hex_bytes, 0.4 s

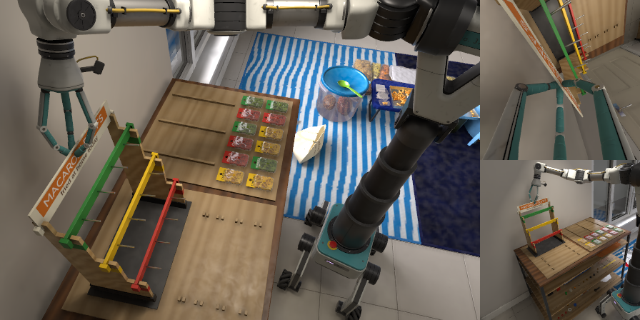R -341 563 457, -9 93 -36, 38 -30 -87, 2, tips 0 -6 199, 9 6 199, -5 3 199. Base. Camera 1020, 3 79 62, 100 -4 0

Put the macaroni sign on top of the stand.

7F88087FB800800800F418007DF80383181C7FB7D18227FA800800800
